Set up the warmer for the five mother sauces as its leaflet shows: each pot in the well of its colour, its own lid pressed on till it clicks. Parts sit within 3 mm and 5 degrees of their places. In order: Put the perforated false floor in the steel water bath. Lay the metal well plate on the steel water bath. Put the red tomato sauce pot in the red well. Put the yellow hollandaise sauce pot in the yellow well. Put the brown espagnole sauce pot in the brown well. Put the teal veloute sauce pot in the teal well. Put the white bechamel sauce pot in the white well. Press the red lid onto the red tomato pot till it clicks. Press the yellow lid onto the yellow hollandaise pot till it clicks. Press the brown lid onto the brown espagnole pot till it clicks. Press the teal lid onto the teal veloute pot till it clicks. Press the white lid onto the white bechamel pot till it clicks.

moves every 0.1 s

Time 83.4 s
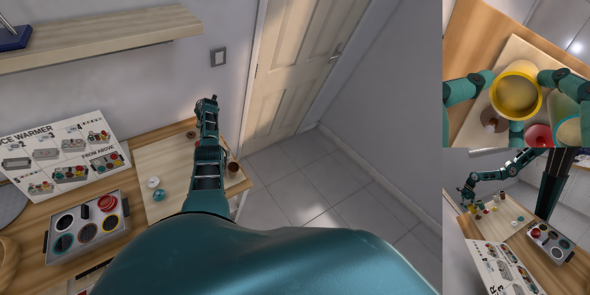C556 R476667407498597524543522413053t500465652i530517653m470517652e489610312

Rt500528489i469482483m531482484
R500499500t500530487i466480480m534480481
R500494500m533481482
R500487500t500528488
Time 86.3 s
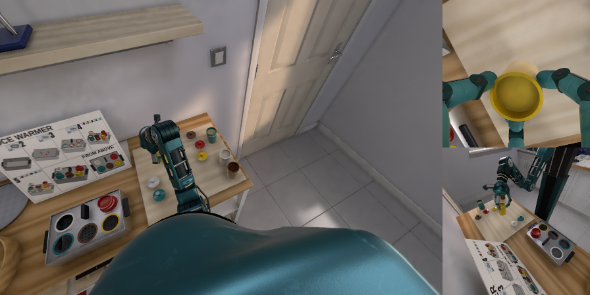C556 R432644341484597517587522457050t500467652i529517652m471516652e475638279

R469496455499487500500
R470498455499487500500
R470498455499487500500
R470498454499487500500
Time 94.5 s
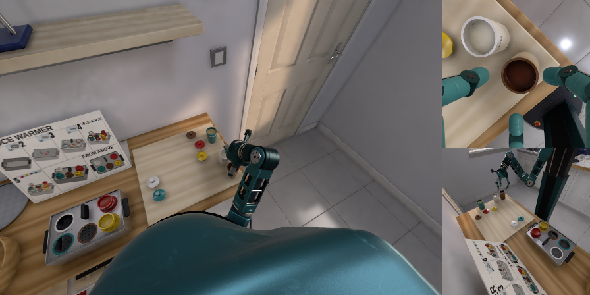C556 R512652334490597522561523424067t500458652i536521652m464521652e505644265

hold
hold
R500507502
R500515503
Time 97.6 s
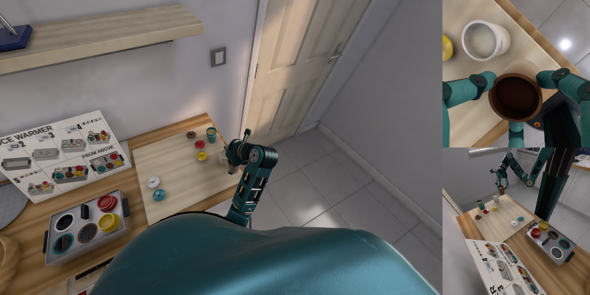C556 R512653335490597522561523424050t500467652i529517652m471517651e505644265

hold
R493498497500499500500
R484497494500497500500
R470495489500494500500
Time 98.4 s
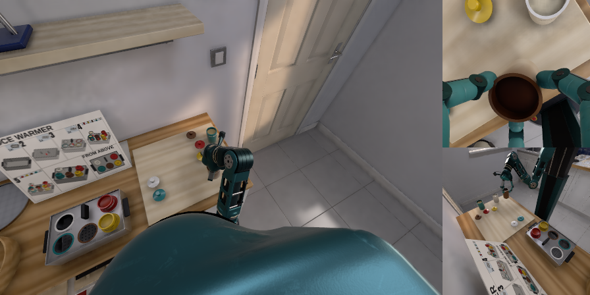C556 R487650327488597519574522436050t500467652i529517652m471517651e498646261

R449493482500489501500
R449493482500489501500
R449493482500489500500
R449494480499489500500
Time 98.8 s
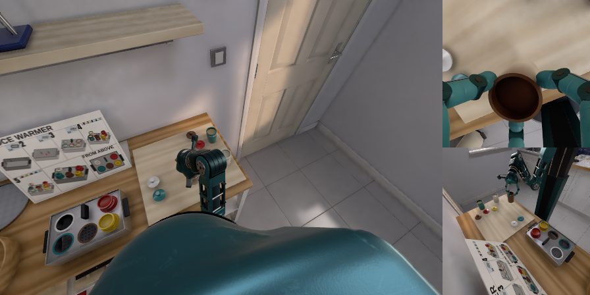C556 R466647319485597517583522448050t500467652i529517652m471516651e492647260

R449494480499489501500
R449494480500489501500
R450494479500489501500
R450495478500489501500
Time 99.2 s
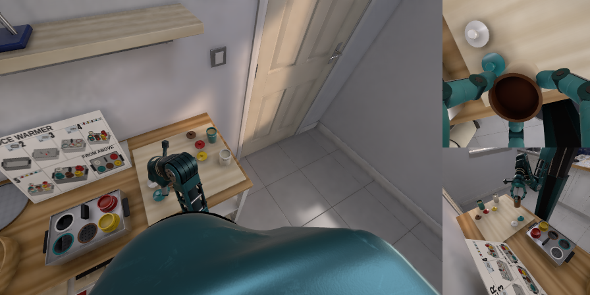C556 R445646310483598514590521462050t500467652i529517652m471517651e486646260

R450495478500489501500
R451495477500488500500
R452496476499489500500
R452497476499489500500
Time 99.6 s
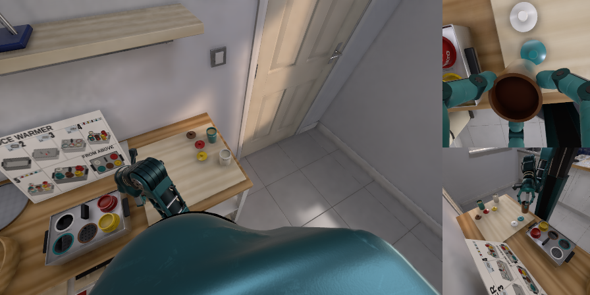C556 R424644301482598510595520477050t500467652i529517652m471517651e477645261

R452497475500489501500
R452497473500489501500
R453498472500489501500
R454499472500489500500
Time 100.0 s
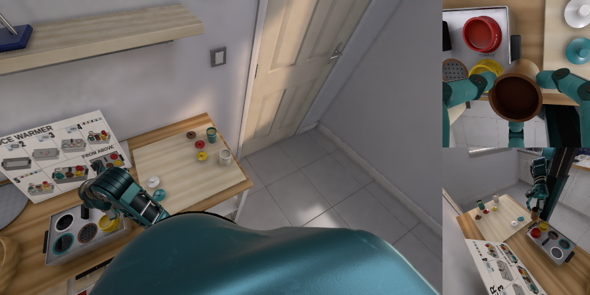C556 R404644289480598507598520492050t500467652i529517652m471517651e467643260

R454499472500489501500
R454499472500489501500
R454499472499489500500
R455500473499489500500
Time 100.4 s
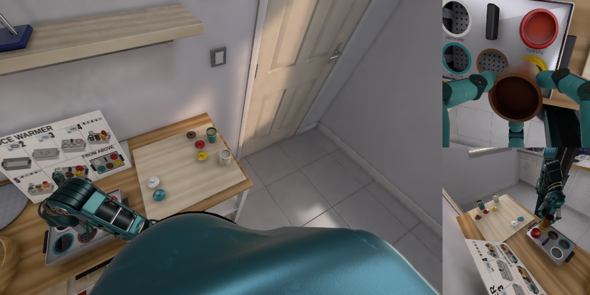C556 R385644277480598504598520508050t500467652i529517652m471517651e456639258

R458501475500491501500
R469503481500494501500
R480504488
R491503496500500501500
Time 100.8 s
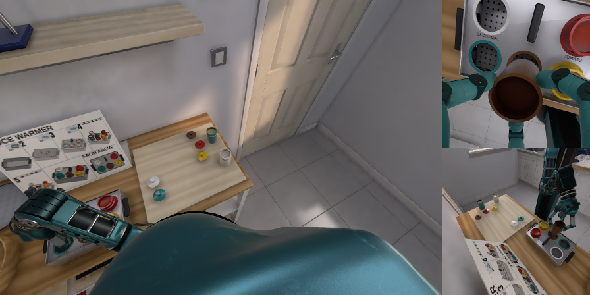C556 R373646270480598502597520515050t500467652i529517652m471517651e449636256

hold
R501499501
hold
R501500500
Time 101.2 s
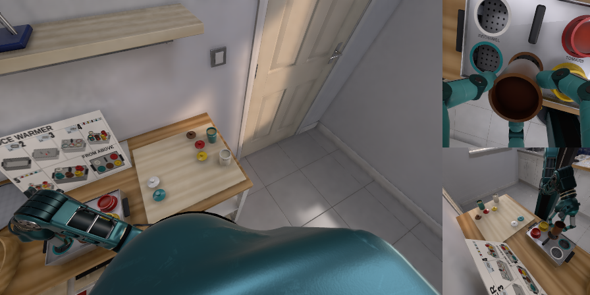C556 R372646270479598502597520514050t500467652i529517652m471517651e449636255

R501507500
R501514500
R501520500
R502522500
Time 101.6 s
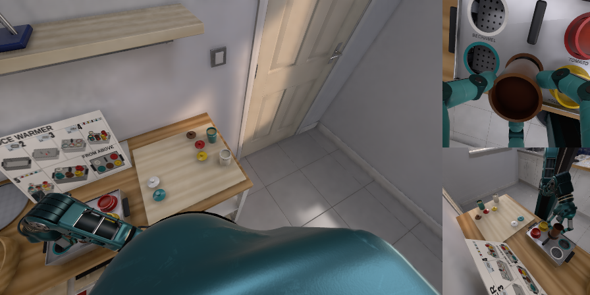C556 R373652270479598502597520514050t500467652i529517652m471517651e452637254

R501520500
R501517500
R500520500
R500524500
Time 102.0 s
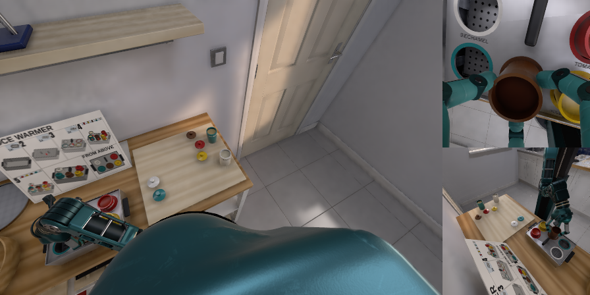C556 R373661270479598502597520514050t500467652i529517652m471517651e456640253

R500524500
R500517500
R501509500
hold
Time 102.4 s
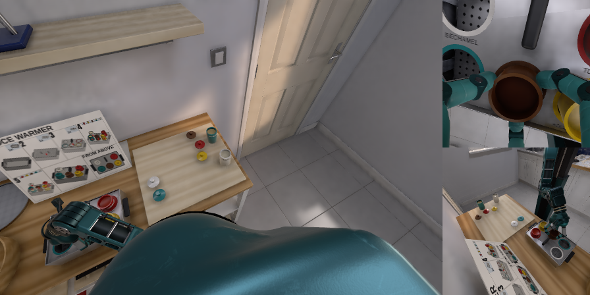C556 R373667270479598502597520514050t500467652i529517652m471516651e459641252

hold
R500500500
Rt500520493i474485488m526486488
Rt500507498i491495497m509495497
Rt500499500i501500500m499500500
Rt500499500
Rt500499500i501501500m499501500
Rt500498500i501501500m499501500
Rt500498500i502501500m498501500
Rt500498500
R500499500
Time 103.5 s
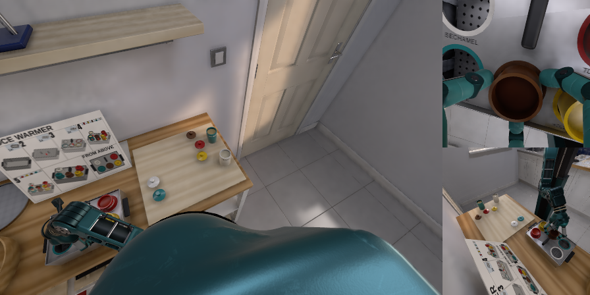C556 R373667270479598502597520514058t500463652i533519652m468519652e459641252

R500492500t500499500m499501500
R501482500t500497500i503502500m497502500
R504473504500501500500t500496500i504502500m496502500
R510469511500503499500
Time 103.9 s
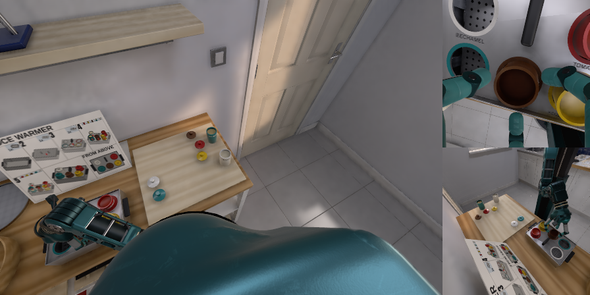C556 R374659272479598503597521514065t500459652i535520652m465520652e457640253

R520476522499505499500
R530487532499506498500
R537496539499507497500m499500501
R539498542500508497500
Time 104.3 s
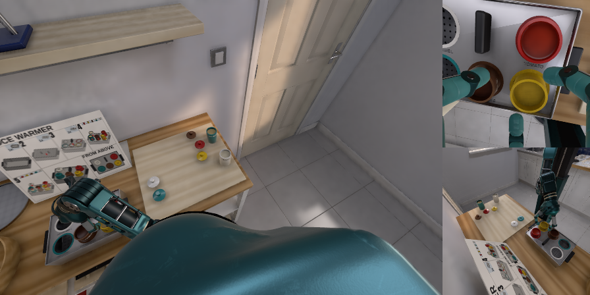C556 R387654285482598503598518504067t500458652i536521652m463521652e459640258

R540499543500509497500
R540499542500509497500
R539499542500508498500
R539500543500508498500
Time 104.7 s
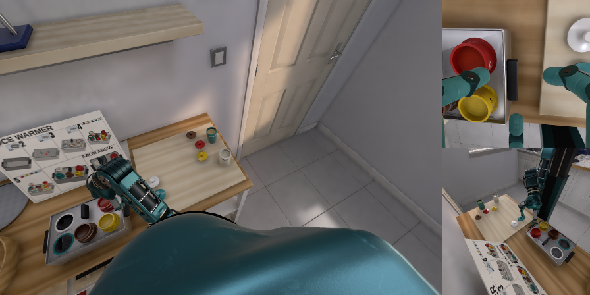C556 R404654303485599505598516492068t500458652i536521652m463521653e466641263

R540500543499508497500
R540499542499508497500
R539499542499509497500
R539499542499509497500
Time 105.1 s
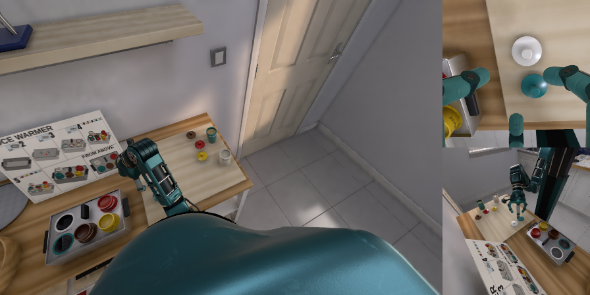C556 R420653321489599505597512480068t500458652i536521652m463521653e471640271

R539499542499508498500
R539499543500508498500
R540500543500508498500
R540500543499509497500
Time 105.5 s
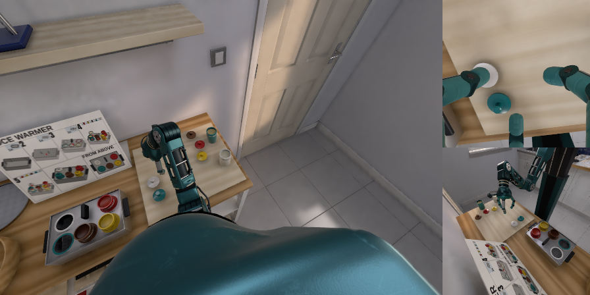C556 R437653338492600504594509468068t500458652i536521652m463521653e476638280

R540500542499509497500
R539499542499508498500
R539500542499508498500
R540500543499508498500
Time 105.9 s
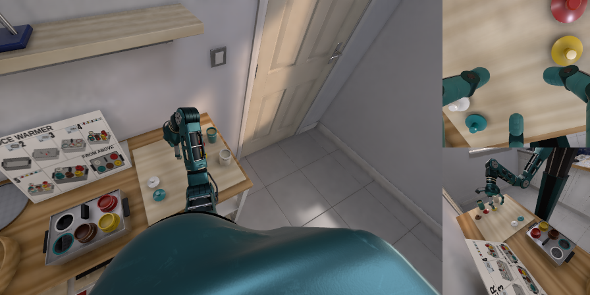C556 R453653356495600502590505457068t500458652i536521652m463521653e482632290

R540500542500509498500
R540500542500509498500
R539500542499508498500
R539500543499508498500
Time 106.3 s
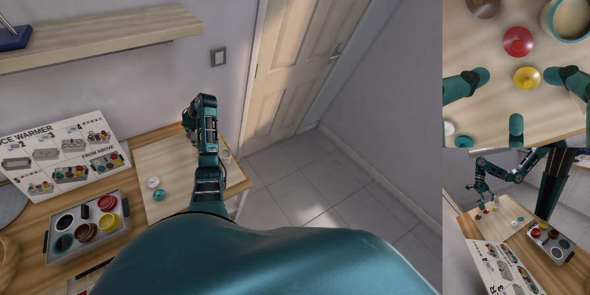C556 R470653374498600501584502446068t500458652i536521652m463521653e488623301

R539500542499508498500
R537500539500507499500
R528499531500504499500
R518499520
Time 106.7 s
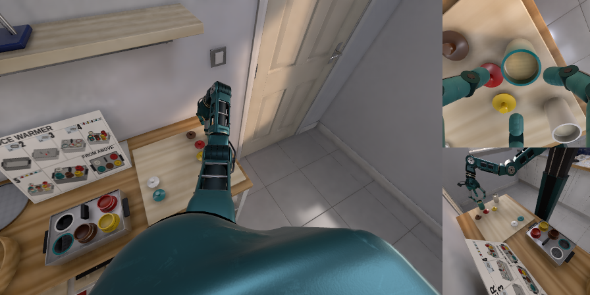C556 R484653388500600499580499440068t500458652i537521652m463521653e495609312

R508499509
R502500503
hold
hold
